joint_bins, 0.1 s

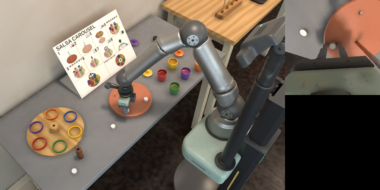R joints -14 29 20 113 -15 41 13, 444 234 42, -1 -1 -100, 50 -86 0, 36. Torso joints 468. Base. Camera -180 816 1203, 42 -47 -78, -74 -67 0

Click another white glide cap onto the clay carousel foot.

125 128 130 124 128 132 128 83 128 128 128 128
